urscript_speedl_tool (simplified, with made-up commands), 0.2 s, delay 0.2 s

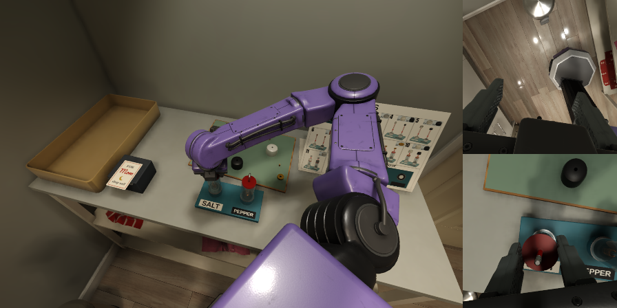R -60 542 383, -1 94 34, 100 0 3, 44. L -531 225 -146, 0 100 0, 73 0 69, 94. Base. Head -43 50. Camera 682, 0 76 65, 100 0 0

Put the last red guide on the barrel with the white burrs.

right: speedl(in_tool([0.000, 0.000, 0.000, 0.00, 0.00, 0.00]), a=5)
right: rq_move(89)
left: speedl(in_tool([0.000, 0.000, 0.000, 0.00, 0.00, 0.00]), a=5)
left: rq_move(0)
set_base([0.000, 0.000, 0.00])
set_head([0.00, 0.00])
